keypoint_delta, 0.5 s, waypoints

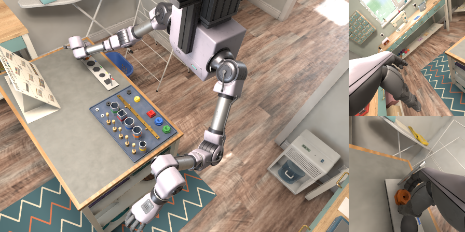R -493 1259 1340, 4 100 2, 3 -2 100, 48, tips 15 15 124, 23 79 125, 5 78 125, -12 42 58, -27 39 53. L -29 1000 251, 0 100 0, 81 0 59, 96, tips 15 12 123, 26 -105 124, 5 -106 125, -16 -106 122, -40 -102 103. Base. Camera 1292, 7 82 57, 100 -9 0

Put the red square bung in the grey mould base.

R505382483505500496494500505t500499500i500501500m500501500r500498508l500499506 L500500500 B500500500
